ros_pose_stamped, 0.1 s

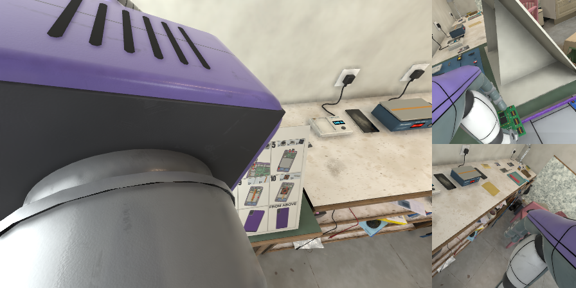R 355 -11 1265, 0 0 -100, 100 0 0, 96, tips 15 -12 123, 21 106 124, 4 106 125, -13 107 122. L -96 411 925, 1 -26 -97, -97 22 -7, 20, tips 15 -22 124, 15 -71 125, 6 -44 69, -10 -41 61. Base. Head 70 50. Camera 66 73 1398, 22 61 -76, 94 -34 0
right_pose: {position: {x: 0.3551, y: -0.0111, z: 1.2655}, orientation: {x: -0.707, y: -0.707, z: -0.001, w: 0.001}}
right_gripper: {position: 0.0960}
right_thumb: {thumb_x: 0.0149, thumb_y: -0.0120, thumb_z: 0.1231}
right_index: {index_x: 0.0211, index_y: 0.1056, index_z: 0.1242}
right_middle: {middle_x: 0.0040, middle_y: 0.1062, middle_z: 0.1253}
right_ring: {ring_x: -0.0125, ring_y: 0.1067, ring_z: 0.1216}
left_pose: {position: {x: -0.0956, y: 0.4113, z: 0.9252}, orientation: {x: 0.617, y: -0.776, z: 0.107, w: 0.077}}
left_gripper: {position: 0.0204}
left_thumb: {thumb_x: 0.0153, thumb_y: -0.0220, thumb_z: 0.1244}
left_index: {index_x: 0.0151, index_y: -0.0710, index_z: 0.1252}
left_middle: {middle_x: 0.0064, middle_y: -0.0436, middle_z: 0.0690}
left_ring: {ring_x: -0.0100, ring_y: -0.0409, ring_z: 0.0612}
base: {forward: 0.0000, left: 0.0000, turn_left: 0.000}
head: {pan: 1.226, tilt: 0.867}

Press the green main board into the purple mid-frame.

right_pose: {position: {x: 0.3550, y: -0.0110, z: 1.2655}, orientation: {x: -0.707, y: -0.707, z: -0.001, w: 0.001}}
left_pose: {position: {x: -0.1136, y: 0.4017, z: 0.9054}, orientation: {x: 0.617, y: -0.776, z: 0.110, w: 0.075}}
left_gripper: {position: 0.0054}
left_thumb: {thumb_x: 0.0154, thumb_y: -0.0253, thumb_z: 0.1232}
left_index: {index_x: 0.0153, index_y: -0.0682, index_z: 0.1247}
left_middle: {middle_x: 0.0064, middle_y: -0.0436, middle_z: 0.0695}
left_ring: {ring_x: -0.0100, ring_y: -0.0409, ring_z: 0.0611}
base: {forward: 0.0000, left: -0.0001, turn_left: 0.000}
